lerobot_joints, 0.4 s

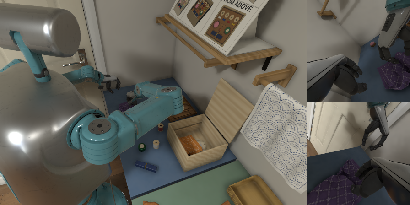R joints 90 8 -113 77 91 -28 -6, 496 75 48, 0 0 -100, 27 96 0, 28, tips 15 27 124, 21 69 125, 4 71 125. L joints 27 45 -34 126 16 -75 47, 493 221 105, 18 -2 -98, -98 6 -18, 28, tips 15 -25 124, 21 -68 125, 4 -68 125. Torso joints 277. Base. Camera -71 -524 807, 59 46 -67, 62 -78 2
{"right_j1.pos": 90.5, "right_j2.pos": 8.3, "right_j3.pos": -112.7, "right_j4.pos": 76.8, "right_j5.pos": 91.4, "right_j6.pos": -27.9, "right_j7.pos": -6.5, "right_grip.pos": 29, "right_thumb_x.pos": 15.3, "right_thumb_y.pos": 27.3, "right_thumb_z.pos": 123.7, "right_index_x.pos": 21.3, "right_index_y.pos": 69.1, "right_index_z.pos": 125.1, "right_middle_x.pos": 3.9, "right_middle_y.pos": 71.0, "right_middle_z.pos": 125.0, "left_j1.pos": 27.3, "left_j2.pos": 44.7, "left_j3.pos": -34.3, "left_j4.pos": 126.3, "left_j5.pos": 15.9, "left_j6.pos": -74.6, "left_j7.pos": 47.0, "left_grip.pos": 29, "left_thumb_x.pos": 14.9, "left_thumb_y.pos": -25.5, "left_thumb_z.pos": 124.4, "left_index_x.pos": 20.8, "left_index_y.pos": -68.0, "left_index_z.pos": 125.2, "left_middle_x.pos": 4.3, "left_middle_y.pos": -68.1, "left_middle_z.pos": 125.4, "t1.pos": 277.0, "forward.pos": 0.0, "left.pos": 0.0, "turn_left.pos": 0.0}

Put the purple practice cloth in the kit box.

{"right_j1.pos": 88.6, "right_j2.pos": 7.8, "right_j3.pos": -112.8, "right_j4.pos": 75.1, "right_j5.pos": 91.0, "right_j6.pos": -27.1, "right_j7.pos": -7.5, "right_grip.pos": 33, "right_thumb_x.pos": 14.7, "right_thumb_y.pos": 23.0, "right_thumb_z.pos": 124.2, "right_index_x.pos": 21.3, "right_index_y.pos": 70.0, "right_index_z.pos": 125.7, "right_middle_x.pos": 3.9, "right_middle_y.pos": 69.7, "right_middle_z.pos": 124.7, "left_j1.pos": 27.3, "left_j2.pos": 44.7, "left_j3.pos": -34.3, "left_j4.pos": 126.3, "left_j5.pos": 15.9, "left_j6.pos": -74.6, "left_j7.pos": 47.0, "left_grip.pos": 29, "left_thumb_x.pos": 15.0, "left_thumb_y.pos": -25.2, "left_thumb_z.pos": 124.4, "left_index_x.pos": 20.8, "left_index_y.pos": -68.1, "left_index_z.pos": 125.1, "left_middle_x.pos": 4.3, "left_middle_y.pos": -68.0, "left_middle_z.pos": 125.4, "t1.pos": 277.1, "forward.pos": -0.1, "left.pos": 0.0, "turn_left.pos": 0.0}
